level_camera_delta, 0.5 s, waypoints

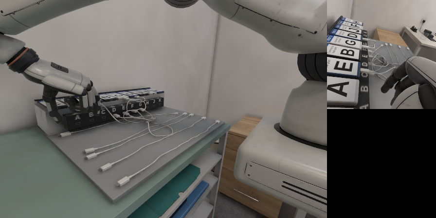R -273 168 496, -5 95 31, 89 -10 45, 60, tips 21 11 176, 21 122 178, 9 62 105, -14 57 94, -30 55 85. Base. Camera 254, 1 27 96, 100 -5 0

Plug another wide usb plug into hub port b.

R492504506500499501501t500500500i500500500m500500500r500500500l500500500 B500500500
